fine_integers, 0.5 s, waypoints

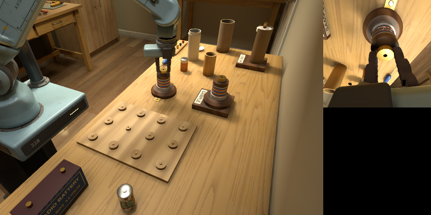R 497 336 103, 0 2 -100, -89 -45 -1, 27. Camera 785 -280 473, -35 69 -63, 90 44 -2
49694,33632,10322,-26626,16376,113,2676

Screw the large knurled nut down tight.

49768,32882,10211,-20347,23717,98,2047
